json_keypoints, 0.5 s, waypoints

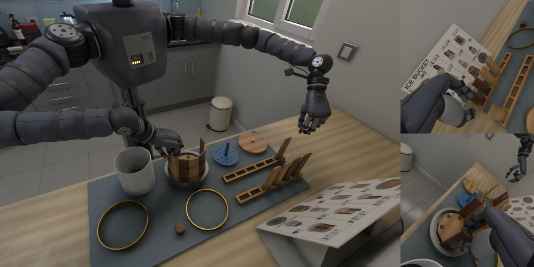R 432 -132 1034, 1 4 -100, 32 95 4, 16, tips 15 31 125, 24 62 126, 6 63 126, -10 41 59, -22 40 53. L 718 265 1101, 0 0 -100, -64 77 0, 18, tips 15 -30 125, 24 -64 126, 6 -63 125, -10 -40 66, -21 -39 59. Base. Camera 802 -388 1530, -50 55 -67, 72 70 5
{"right": {"points": [430.7, -137.1, 1153.5, 426.0, -149.2, 1032.9, 437.7, -114.8, 1034.4], "thumb": [15.3, 31.3, 124.7], "index": [23.8, 62.4, 125.7], "middle": [6.3, 62.9, 125.5], "ring": [-10.1, 41.5, 58.7], "little": [-22.2, 40.3, 53.3]}, "left": {"points": [717.9, 266.0, 1221.2, 705.9, 280.1, 1101.1, 730.2, 250.8, 1101.3], "thumb": [15.1, -30.2, 124.5], "index": [23.7, -63.6, 125.8], "middle": [6.4, -63.0, 125.4], "ring": [-9.9, -40.0, 65.6], "little": [-21.4, -39.0, 59.3]}, "base": [0.0, 0.0, 0.000]}

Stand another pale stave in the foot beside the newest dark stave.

{"right": {"points": [432.0, -136.9, 1175.2, 426.9, -149.6, 1054.5, 439.4, -113.9, 1056.2], "thumb": [15.5, 30.4, 124.7], "index": [23.8, 62.9, 125.7], "middle": [6.3, 63.7, 125.5], "ring": [-10.0, 41.1, 64.8], "little": [-20.6, 38.5, 58.4]}, "left": {"points": [717.9, 266.2, 1221.2, 705.7, 280.4, 1101.1, 730.2, 250.9, 1101.3], "thumb": [15.2, -30.2, 124.5], "index": [23.7, -64.0, 125.8], "middle": [6.3, -63.0, 125.3], "ring": [-10.0, -40.0, 65.8], "little": [-20.7, -38.8, 58.7]}, "base": [0.1, 0.0, 0.000]}
